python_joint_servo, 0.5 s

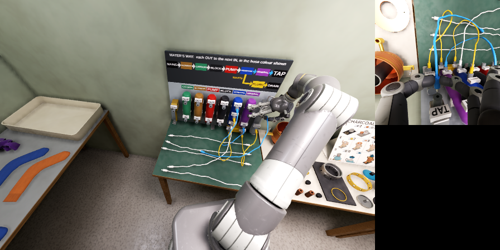R joints 53 51 15 66 -20 80 -137, 588 -426 1047, 12 22 -97, 32 91 25, 7, tips 0 -17 158, 30 121 160, 0 13 160, -30 126 155. Torso joints 844. Base. Head -8 48. Camera 18 146 1711, 66 -9 -74, -14 -99 0
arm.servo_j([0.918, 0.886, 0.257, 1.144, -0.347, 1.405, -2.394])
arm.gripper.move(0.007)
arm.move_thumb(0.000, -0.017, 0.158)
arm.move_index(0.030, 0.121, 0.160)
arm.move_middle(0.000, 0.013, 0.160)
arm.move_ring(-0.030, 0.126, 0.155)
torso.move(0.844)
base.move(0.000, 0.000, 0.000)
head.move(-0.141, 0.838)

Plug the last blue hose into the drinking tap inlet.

arm.servo_j([0.908, 0.901, 0.255, 1.110, -0.355, 1.423, -2.398])
arm.gripper.move(0.000)
arm.move_thumb(0.000, -0.008, 0.152)
arm.move_index(0.030, 0.126, 0.155)
arm.move_middle(0.000, -0.002, 0.151)
arm.move_ring(-0.030, 0.127, 0.156)
